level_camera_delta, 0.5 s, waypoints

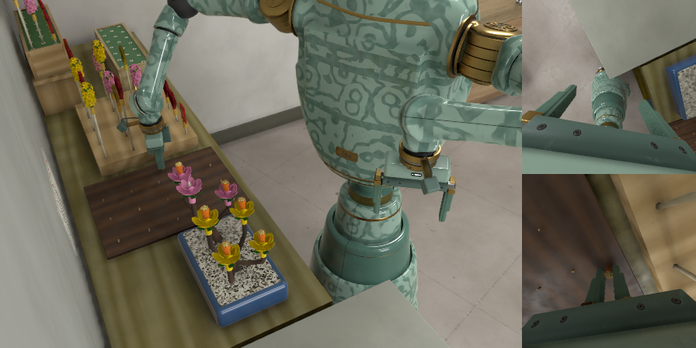R -348 915 1201, 1 100 0, -19 0 98, 15. L 245 687 719, 0 100 0, -97 0 24, 110. Base. Camera 949, -4 63 78, 100 6 0

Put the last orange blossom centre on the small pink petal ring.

R510425473499497500486 L500500500 B500500500
